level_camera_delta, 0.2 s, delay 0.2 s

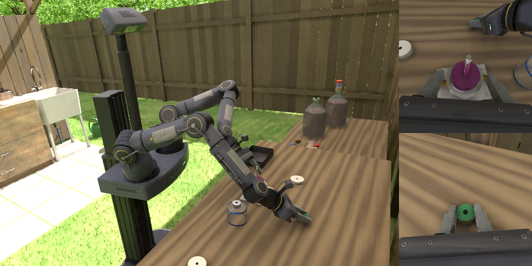R 331 691 813, 82 58 3, 3 0 -100, 31. L 180 622 1009, 52 67 -53, -71 0 -70, 78. Base. Camera 1560, -3 37 93, 100 8 0

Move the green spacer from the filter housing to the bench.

R500504500499500499521 L512514488500500500500 B500500500
